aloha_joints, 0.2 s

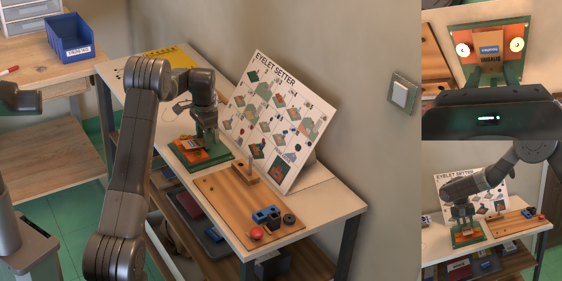R joints -26 54 58 -1 68 51, 660 222 45, 1 -1 -100, 41 91 0, 49. Torso joints 425. Base. Camera -493 -709 1136, 63 50 -59, 62 -79 0
[-0.459, 0.937, 1.016, -0.013, 1.179, 0.884, 0.45, 0.425, 0.000, 0.000, 0.000]

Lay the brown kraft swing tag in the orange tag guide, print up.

[-0.461, 0.936, 1.019, -0.013, 1.177, 0.886, 0.42, 0.425, 0.000, 0.000, 0.000]
